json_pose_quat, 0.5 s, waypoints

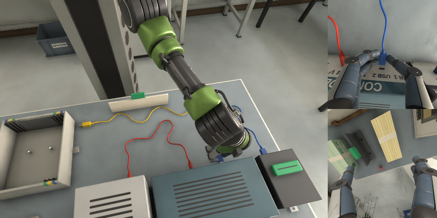R 569 -471 987, 0 0 -100, 100 0 0, 126, tips 0 -75 146, 12 74 147, -12 74 147. L 404 509 880, 2 -3 -100, -24 97 -3, 13, tips 0 16 145, 12 -13 147, -12 -14 146. Base. Camera 605 346 1456, -53 -4 -85, -7 100 0
{"right": {"position": [0.569, -0.471, 0.987], "rotation": [0.001, -0.707, -0.707, 0.001], "gripper": 0.126, "thumb": [0.000, -0.075, 0.146], "index": [0.012, 0.074, 0.147], "middle": [-0.012, 0.074, 0.147]}, "left": {"position": [0.404, 0.509, 0.880], "rotation": [0.006, -0.123, 0.992, -0.017], "gripper": 0.013, "thumb": [0.000, 0.016, 0.145], "index": [0.012, -0.013, 0.147], "middle": [-0.012, -0.014, 0.146]}, "base": [0.000, 0.000, 0.000]}

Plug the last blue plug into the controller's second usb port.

{"right": {"position": [0.569, -0.470, 0.987], "rotation": [0.001, -0.707, -0.707, 0.000]}, "left": {"position": [0.418, 0.512, 0.880], "gripper": 0.000, "thumb": [0.000, 0.004, 0.141], "index": [0.012, -0.003, 0.143], "middle": [-0.012, -0.003, 0.142]}}
